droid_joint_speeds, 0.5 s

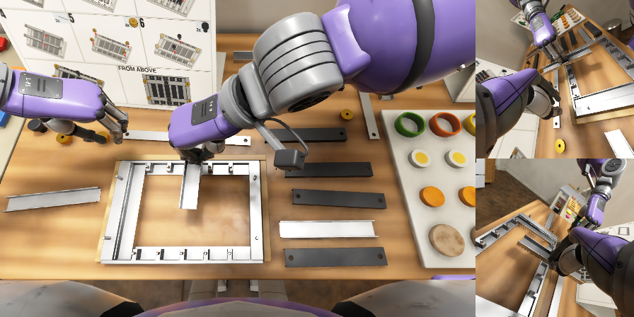R joints 116 31 -109 137 61 -37 27, 272 64 88, 0 8 -100, 0 100 8, 0, tips 15 42 123, 23 52 125, 6 52 125, -10 43 56. L joints 96 94 -85 136 106 -50 -42, 305 228 97, 0 0 -100, -27 96 0, 12, tips 15 -33 125, 23 -60 126, 6 -60 125, -10 -40 66. Torso joints 456. Base. Head 0 69. Camera 131 0 436, 36 0 -93, 0 -100 0

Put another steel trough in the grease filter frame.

[-0.32, -0.60, 0.19, 0.01, -0.48, -0.52, 0.63, 1.00, 0.000, 0.000, 0.000, 0.000, 0.000, 0.000, 0.000, 0.000, 0.000, 0.000, 0.000, 0.000, 0.00, 0.00, 0.00, 0.00, 0.00, 0.00, 0.00, 0.87, 0.000, 0.000, 0.000, 0.000, 0.000, 0.000, 0.000, 0.000, 0.000, 0.000, 0.000, 0.000, 0.000, 0.000, 0.000, 0.000, 0.00, 0.00]
